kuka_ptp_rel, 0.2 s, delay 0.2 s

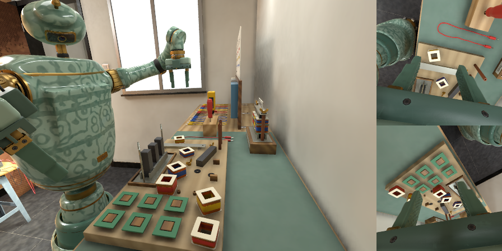R joints 64 90 -38 114 154 -108 -5, 384 -369 224, 8 45 -89, -92 37 11, 60. L joints 118 60 -80 112 164 -142 21, 420 292 285, 1 -1 -100, 100 1 1, 60. Torso joints 294. Base. Camera 665 -562 348, -24 93 -29, 97 23 -7

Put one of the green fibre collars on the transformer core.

R: PTP_REL {A1 18.25, A2 -4.54, A3 -18.31, A4 0.56, A5 -0.41, A6 -0.15, A7 0.79}
L: PTP_REL {A1 0.80, A2 0.00, A3 -0.20, A4 0.00, A5 0.73, A6 -0.37, A7 0.40}
SET_torso({t1 -2.7})
